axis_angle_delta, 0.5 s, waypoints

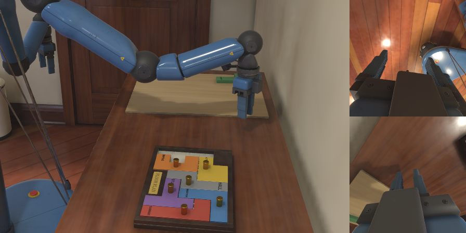R 566 -583 818, 0 -3 -100, -96 -29 0, 28. L 325 486 693, 0 0 -100, 0 -100 0, 94. Base. Camera -372 -1491 1424, 53 73 -44, 81 -58 2

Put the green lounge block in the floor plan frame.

right position: 8.3 6.6 0.0; rotation: 0.17 0.06 0.98 7.2
left position: 0.0 0.0 0.0
base: 0.1 0.1 0.0
